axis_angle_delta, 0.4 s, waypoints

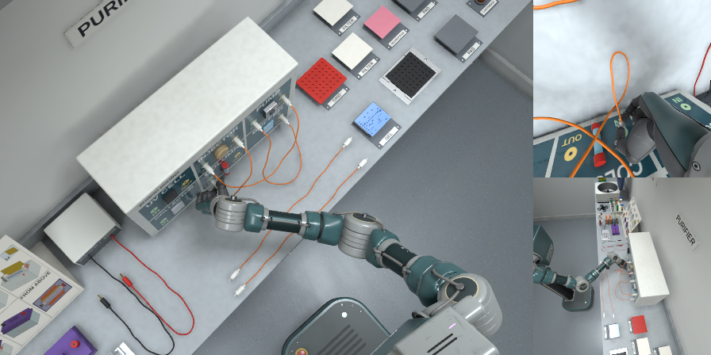R 672 6 68, 76 -48 -44, -8 60 -79, 3, tips 18 34 107, 18 58 109, 7 46 62, -10 44 55, -23 42 51. Base. Camera 292 161 1483, 20 -19 -96, -66 -76 1

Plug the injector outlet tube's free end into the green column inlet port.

position: 0.3 0.0 0.1; rotation: 0.01 -0.99 0.16 0.1; gripper: 0.0; thumb: 0.1 1.6 -0.9; index: 0.4 -1.6 -1.1; middle: 0.0 0.0 0.0; ring: 0.0 0.0 0.0; little: 0.0 0.0 0.0
base: 0.0 0.0 0.0
